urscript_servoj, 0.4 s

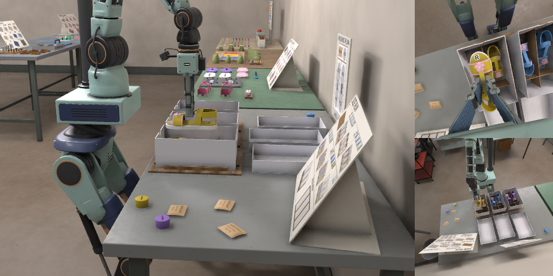R joints 22 3 0 137 2 40 -22, 315 -103 176, 1 3 -100, 1 100 3, 10. Torso joints 376. Base. Camera 489 -1553 524, -8 95 -29, 100 8 0
servoj([0.3789, 0.0517, 0.0080, 2.3902, 0.0412, 0.7032, -0.3890])
rq_move(236)
set_torso([0.376])
set_base([0.000, 0.000, 0.0000])

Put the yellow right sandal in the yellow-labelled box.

servoj([0.4090, 0.0407, -0.0221, 2.4116, 0.0248, 0.6914, -0.4374])
rq_move(255)
